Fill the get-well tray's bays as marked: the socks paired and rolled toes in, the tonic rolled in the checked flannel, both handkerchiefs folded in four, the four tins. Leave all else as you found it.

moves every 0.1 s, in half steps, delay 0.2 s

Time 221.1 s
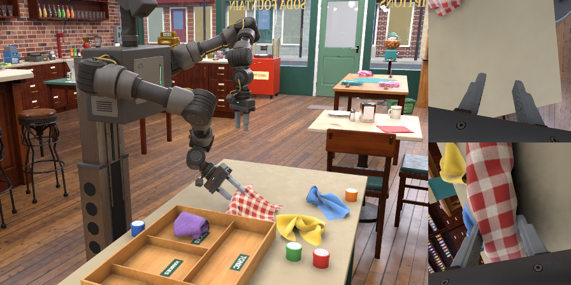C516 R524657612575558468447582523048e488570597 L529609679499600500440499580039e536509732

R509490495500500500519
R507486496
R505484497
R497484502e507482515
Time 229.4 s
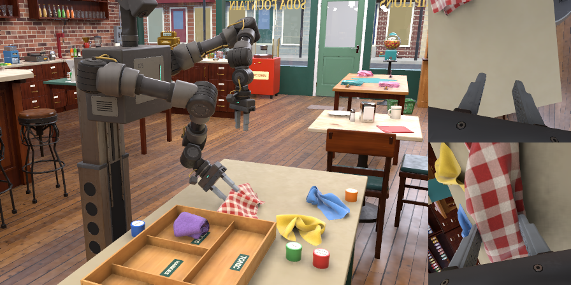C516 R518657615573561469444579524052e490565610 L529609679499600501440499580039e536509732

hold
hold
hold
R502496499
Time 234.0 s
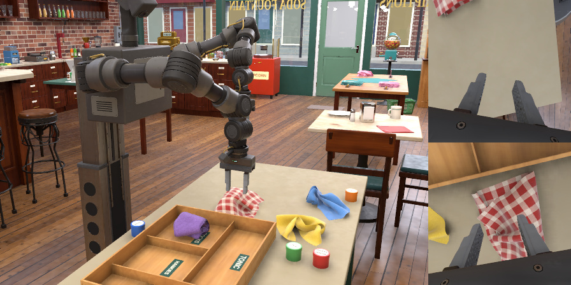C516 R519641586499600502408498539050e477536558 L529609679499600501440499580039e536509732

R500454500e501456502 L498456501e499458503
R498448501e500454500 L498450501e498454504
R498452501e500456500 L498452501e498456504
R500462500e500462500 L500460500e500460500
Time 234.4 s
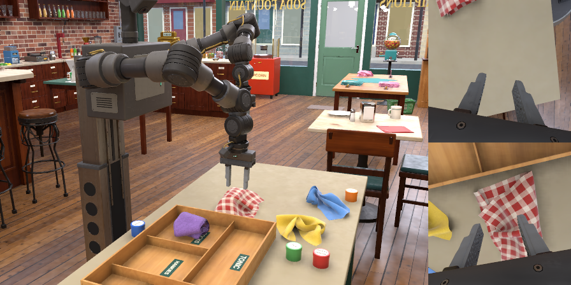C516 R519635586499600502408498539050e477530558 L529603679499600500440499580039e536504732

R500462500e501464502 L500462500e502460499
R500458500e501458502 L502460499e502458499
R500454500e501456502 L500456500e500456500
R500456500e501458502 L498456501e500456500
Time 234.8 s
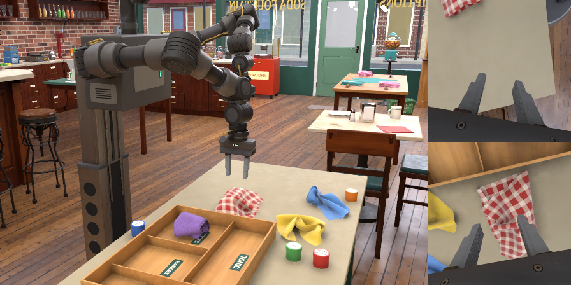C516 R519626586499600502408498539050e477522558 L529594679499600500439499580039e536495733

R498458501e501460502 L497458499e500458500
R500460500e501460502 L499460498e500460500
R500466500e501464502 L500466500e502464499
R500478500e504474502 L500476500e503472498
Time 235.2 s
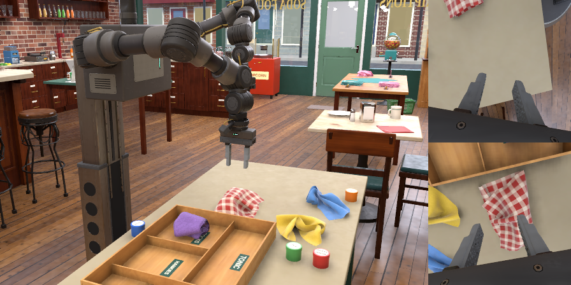C516 R519616586499600501408498539050e477510558 L529584679499600500440499580039e536484733

L500490500e503486498
R500498500
hold
hold
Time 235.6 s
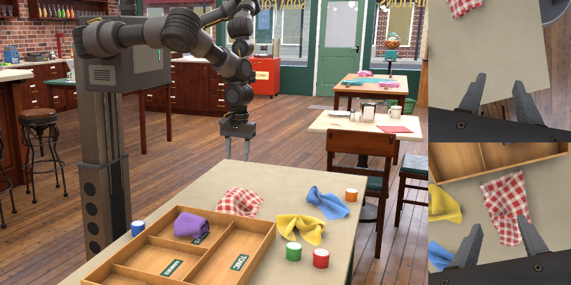C516 R519612586499600502408498539050e477507559 L529580679499600500439499580039e536480732

hold
R497508511498500501503
R494518525497500499508
R494532541
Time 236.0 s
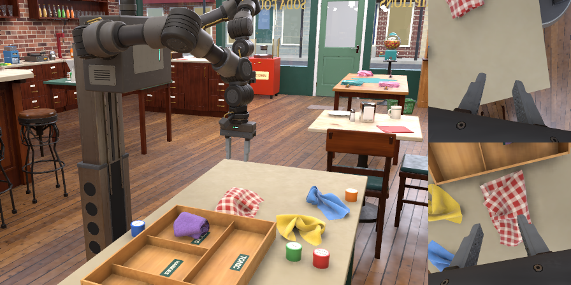C516 R519612586499600501408498539050e477507559 L529580679499600501440499580039e536480732

R494540548499500498514
R493548551
R492550549500502500506
R493550546
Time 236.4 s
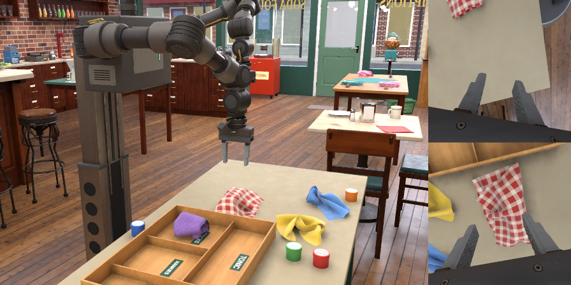C516 R518621595499600500408499539064e481514564 L529580679499600501440499580039e536480732

R495552545499500498505
R495554543
R495556543499500498505
R498558539e509544539
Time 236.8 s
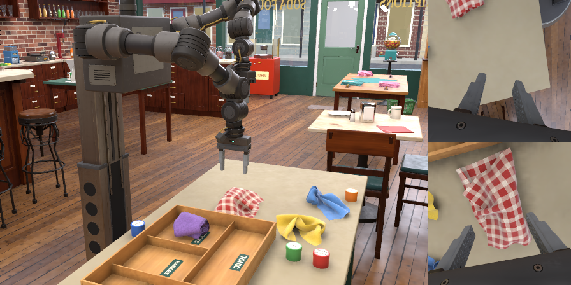C516 R517630604499600500408500539075e483521569 L529580679500600501440499580039e536480732

R498558539500500500505
R498560536e498560532
R499562529e490572522
R499566517e484574516
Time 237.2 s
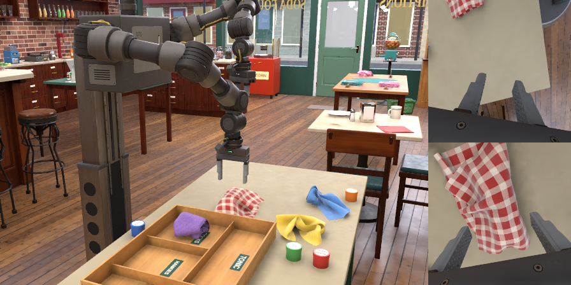C516 R517644613499600500408499539085e485534579 L529580679499600500440499580039e536480732

R500566507e480570514
R500554500
R500536500
R500518500
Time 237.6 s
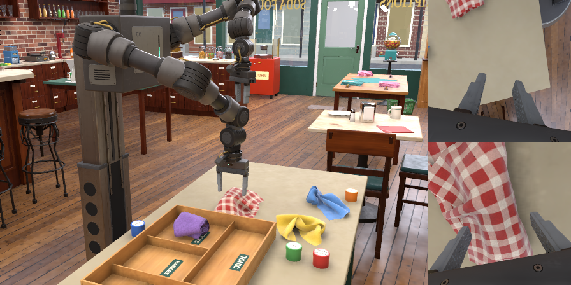C516 R516656615499600500408499539085e483546582 L529580679499600501440499580039e536480732

hold
hold
hold
hold
hold
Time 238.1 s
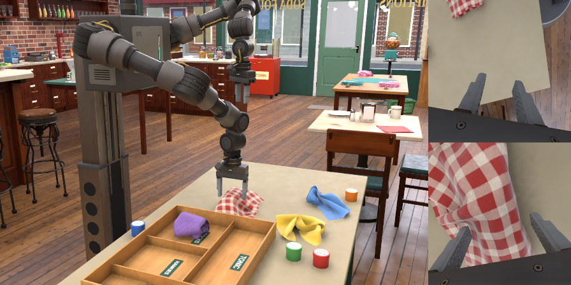C516 R516659615499600499408500539085e482550584 L529580679499600500440499580039e536480732

R500500500500500500460
R500500500500500500460
R500500500500500500460
R500500500502500499460
R500500500502500499467
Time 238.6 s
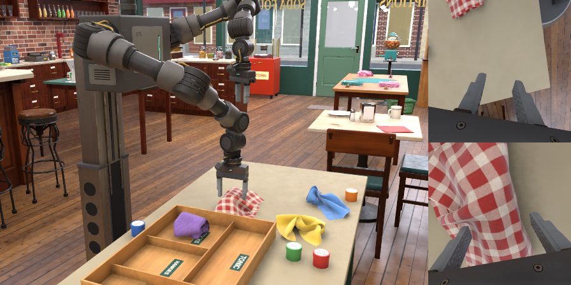C516 R516659615499600499408500539083e482550584 L529580679499600500440499580039e536480732

hold
hold
hold
hold
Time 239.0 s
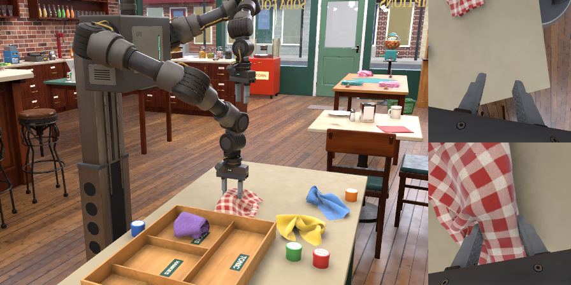C516 R517659615500600500408500539048e482550584 L529580679499600500440499580039e536480732

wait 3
R498496501496500493500
R497494502493500485500
R494490501491500477500
R492488502489500474500
R490490503488500472500
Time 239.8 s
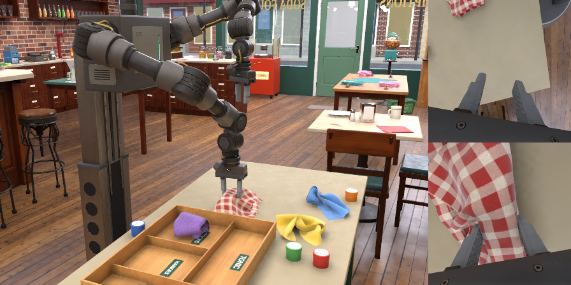C516 R516659615505600498408505539048e481550582 L529580679499600501440499580039e536480732

R490494506487500471500
R489492504487500471500
R487492505487500471500
R487494505489500469500e487530501
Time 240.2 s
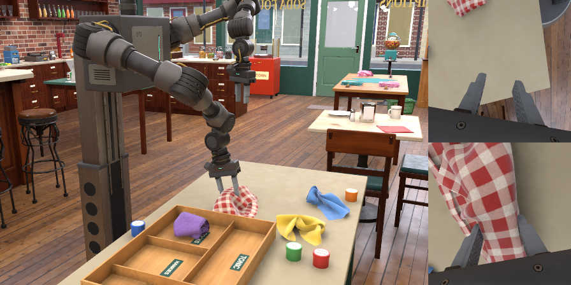C516 R515658616525596489411527538048e480550579 L529580679499600501440499580039e536480732

R485496507489500469500e484538505
R486494504487500471500
R487494505487500471500
R488498507486500469500
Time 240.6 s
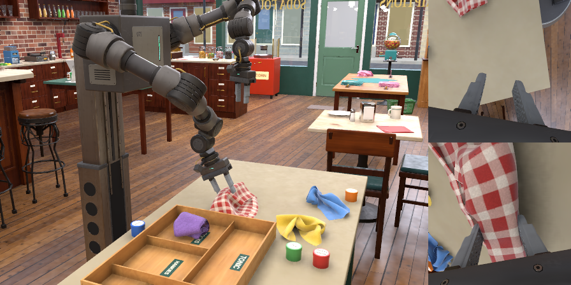C516 R512656617547586480421551534048e477557580 L529580679499600501440499580039e536480732

R488500507487500471500
R487502505487500471500
R486504504487500471500
R489504504490500476500
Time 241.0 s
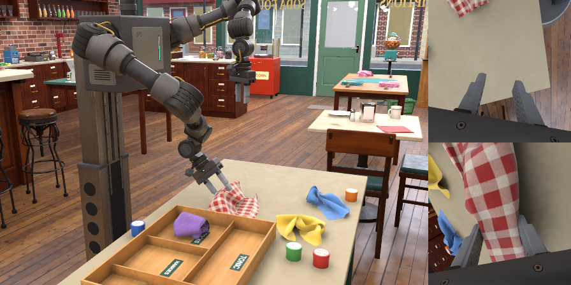C516 R510656618564572472434569528048e474566585 L529580679499600500440499580039e536480732

R490502503494500483500
R496500500497500490500
hold
hold
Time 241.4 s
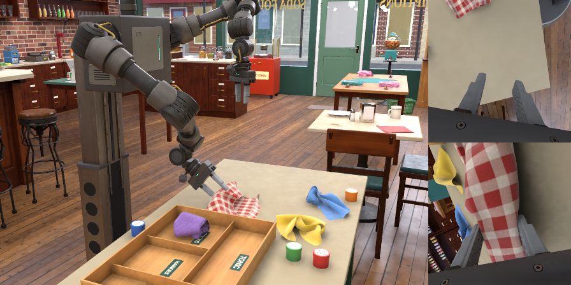C516 R508657619573560469445580524048e472571589 L529580679499600501440499580039e536480732

hold
R500498500499500498500
hold
R498498501
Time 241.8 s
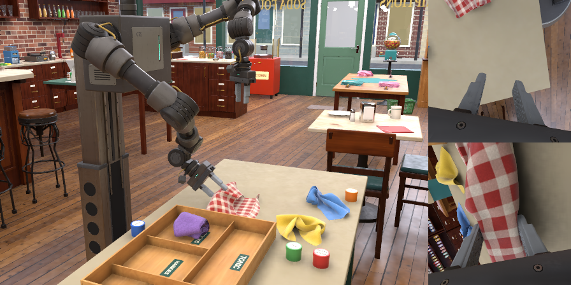C516 R507657619574559468446581523048e471571589 L529580679499600501440499580039e536480732

R498496501500500500507
R502496499
R505496497500500500515
R507494496
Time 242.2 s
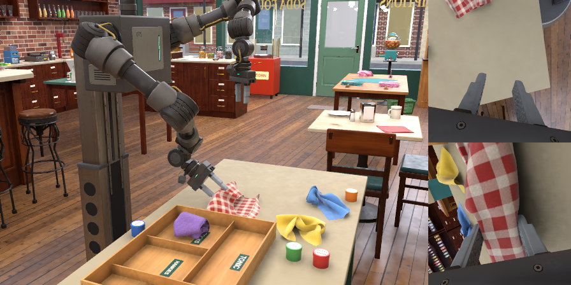C516 R507657619574559468446581523048e471571589 L529580679499600501440499580039e536480732

R505494497500500500517
R508492498
R505490497500500500505
R498486501501500502500
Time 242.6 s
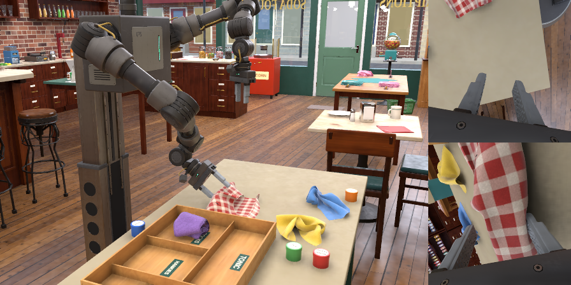C516 R509656618574559468446581523079e472570588 L529580679499600500440499580039e536480732

R492486502500500504500
R485488507501500506500
R483490506502500508500
R482490509506500510500
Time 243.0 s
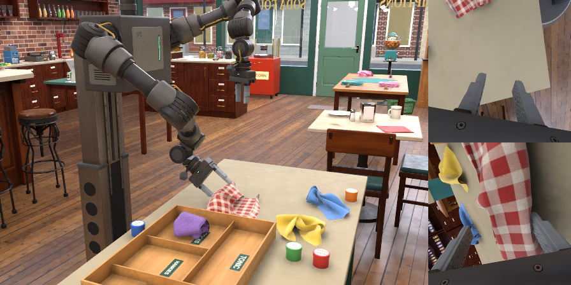C516 R509654618573560468444580523082e471570586 L529580679499600500440499580039e536480732

R484490508505500513500
R487492505504500511500
R491494501502500508500
R494496501502500503500
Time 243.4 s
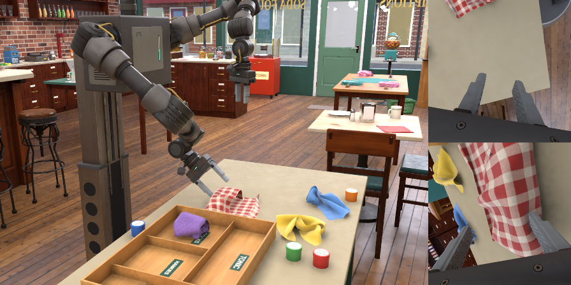C516 R505652620569566471439575526082e467574581 L529580679499600500440499580039e536480732

hold
R501500502
hold
hold
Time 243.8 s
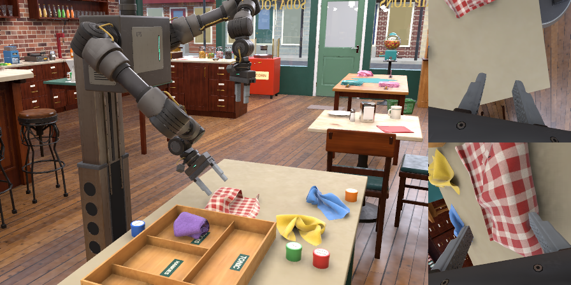C516 R504651620566569471436572527082e464575578 L529580679499600501439499580039e536480732

hold
hold
R498494501502500508497
R497490502508500516492
R497484502510500524500
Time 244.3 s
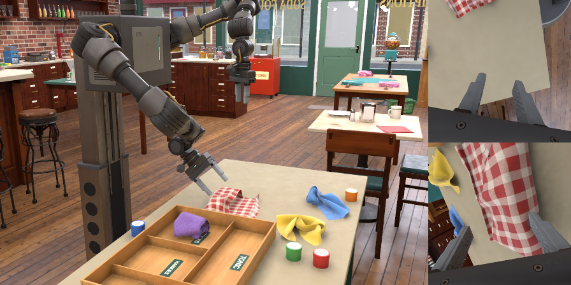C516 R504651620566569471436572527082e465575579 L529580679499600501440499580039e536480732

R500478504512500528495e446548488
R505478516512498523500e415578507
R503484505509500518500e391598528
R503486498505500513500e389594553
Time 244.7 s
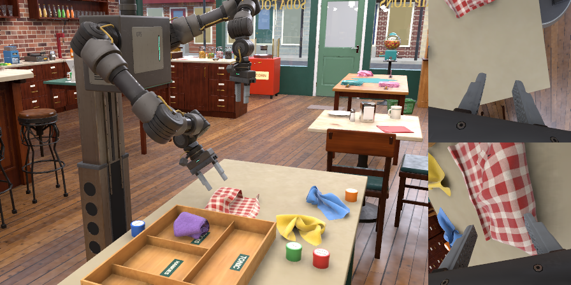C516 R504647621553582478424557532069e453585576 L529580679499600500440499580039e536480732

R502488492505500513500e398582575
R497494490503502510500e419558567
R494500490501502506500e448528526
Re472508491
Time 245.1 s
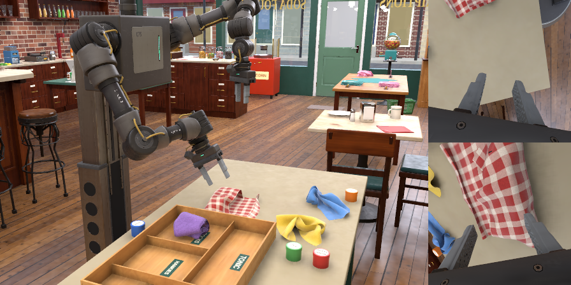C516 R505645621543589483418546534069e433602589 L529580679499600500439499580039e536480732

R500498500499500498500e479502477
Re479502477
R498498501e482500478
Re485498479
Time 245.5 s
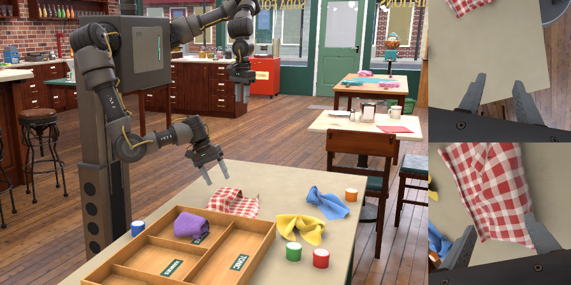C516 R504645620541589482418545535069e427603587 L529580679499600501440499580039e536480732

Re486498480
Re487500482
R505492497502500503495
R509484488507500515500e468526580
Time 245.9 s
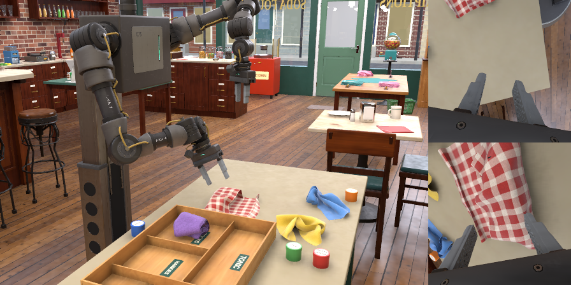C516 R504645620541589482418545535069e424603584 L529580679499600500440499580039e536480732

R506480475511500526490e472528629
R503480458511500531500e498514632
R504482456509500527500
R503492470
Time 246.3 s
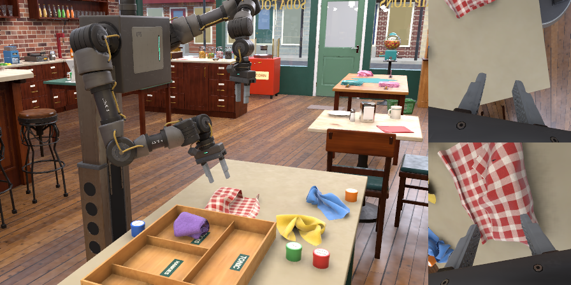C516 R505642617532594486414535536059e420608599 L529580679499600501440499580039e536480732

R502498487500502504500e503500493
Re493502474
R498498497500500500497e495502475
R503494482501500506500e510496497
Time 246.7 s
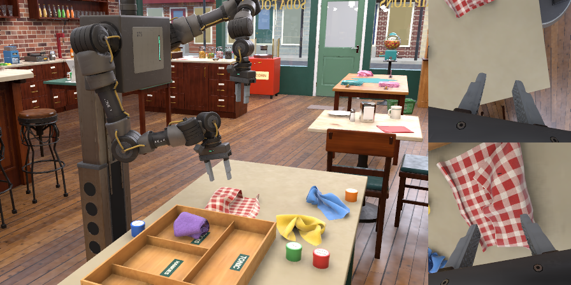C516 R506640612521597491410522538059e422607611 L529580680499600500439499580039e536480732

R509488460507500515494e530492515
R511486444509500518500
R512488439507500519500
R511488437506500517500
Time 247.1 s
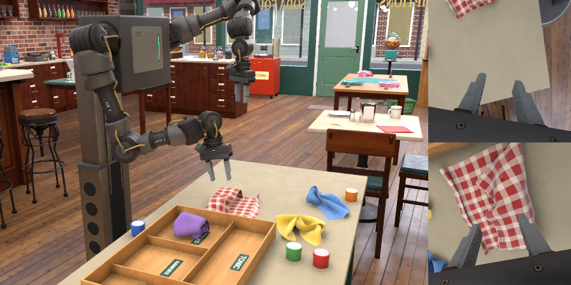C516 R506639607516598493409517539053e424607610 L528580679500600500440499580039e536480732

R510486438507500515497
R507490449504500511500
R506492464502500508500
R504496479
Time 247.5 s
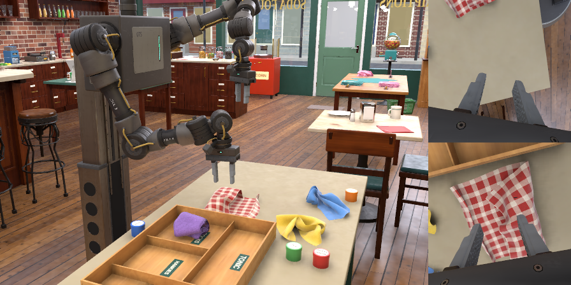C516 R509636593503600499408503539050e436603609 L529580679500600501440499580039e536480732

hold
hold
hold
R500498500
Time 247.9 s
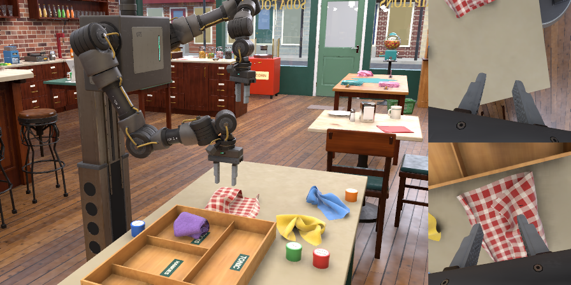C516 R509636590500600500408500539050e438602608 L529580679499600500440499580039e536480732

R509496499496500498500
R525488499493500492500
R543478502492500486500
R562464502488498479500
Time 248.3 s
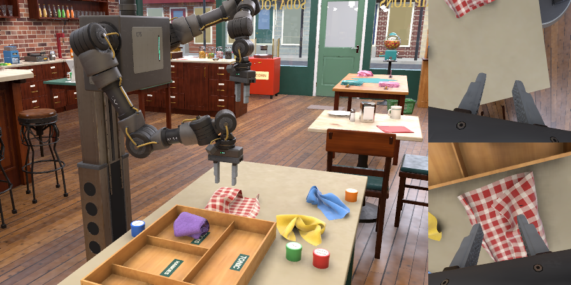C516 R510635590501600499408501539050e438602608 L529580679500600500440499580039e536480732

R580454508484498473500
R593442514482496466500
R603432524484494461500
R610420536485492455500e544468464
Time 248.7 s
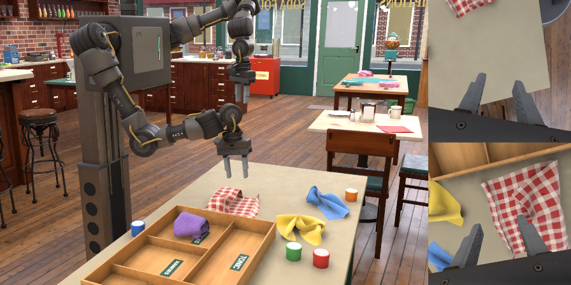C516 R522629590514598490409517537050e442599603 L529580679499600500439499580039e536480732

R608418552487488452500e546462461
R600418566492484451500e547458453
R588424580497478455500e545452447
R572436590500474461500e546446444
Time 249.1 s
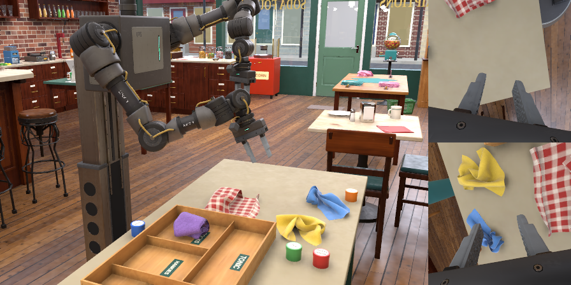C516 R544613597543588480417547529050e451593595 L529580679499600501440499580039e536480732

R552458590505470469500e544440441
R531482586508468479500e543434439
R507508570511470491500e538430440
R487532552511472503500e536426439
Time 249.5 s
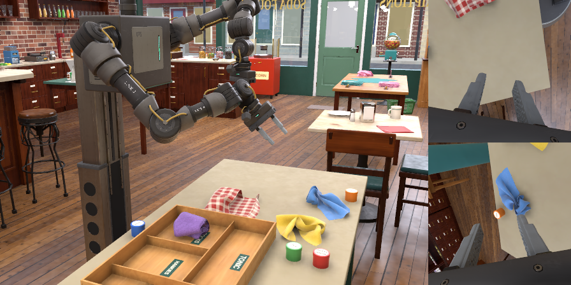C516 R560601614569572488430569515050e461581583 L529580679499600500439499580039e536480732

R470548532512474516500e533418443
R459554518513476525500e536408451
R455546506512482532500e538402463
R453540491509486539500e540396474
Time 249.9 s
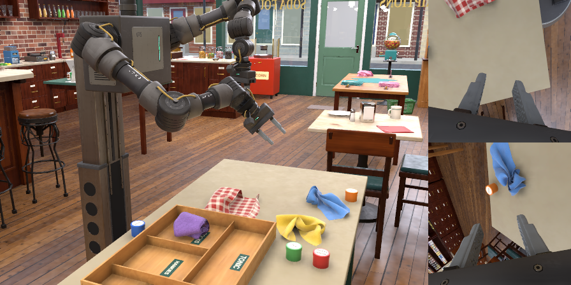C516 R559606626569572507428569506050e468566571 L529580679500600501440499580039e536480732

R451532469507494543500e537392480
R448526445502502546500e530394484
R445516421497510546500e522400487
R446506406495518543500e517408490
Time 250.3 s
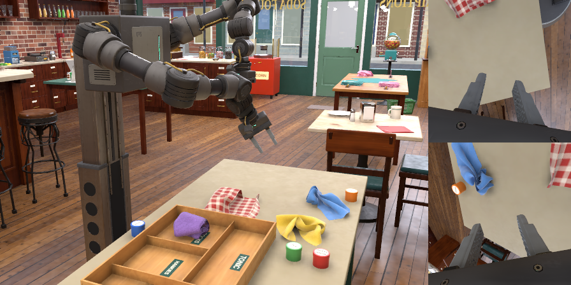C516 R549614624549585518413550503050e475546565 L529580679499600501439499580039e536480732

R449494400494524541500e511412491
R454484400492528537500e509422495
R458476404489528532500e505430497
R463474415490528527500e502438496
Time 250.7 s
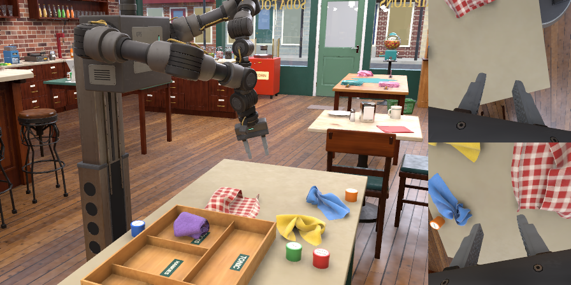C516 R538616604521597510403519515050e479523561 L529580679499600501440499580039e536480732

R468474428493526523500e501446497
R474476441494522517500e499456498
R480480459494516513500e500470500
R489486474495510508500e500482500
